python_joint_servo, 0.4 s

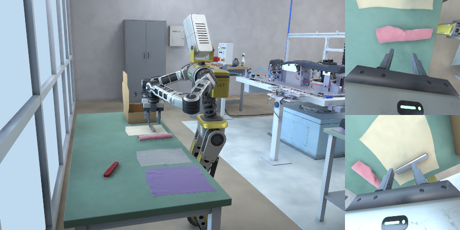R joints 70 12 -77 98 -109 101 -87, 383 16 98, 0 0 -100, -18 -98 0, 48. L joints 53 62 -54 124 84 -96 -39, 348 225 117, -4 -14 -99, -100 9 2, 46. Torso joints 454. Base. Camera 424 1893 580, -10 -96 -25, -99 10 2
right.servo_j([1.218, 0.205, -1.350, 1.716, -1.894, 1.754, -1.514])
right.gripper.move(0.048)
left.servo_j([0.922, 1.079, -0.944, 2.169, 1.458, -1.669, -0.673])
left.gripper.move(0.046)
torso.move(0.454)
base.move(0.000, 0.000, 0.000)

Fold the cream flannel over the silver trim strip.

right.servo_j([1.230, 0.328, -1.374, 1.833, -1.849, 1.710, -1.318])
right.gripper.move(0.041)
left.servo_j([0.932, 0.987, -0.976, 2.224, 1.405, -1.697, -0.487])
left.gripper.move(0.032)
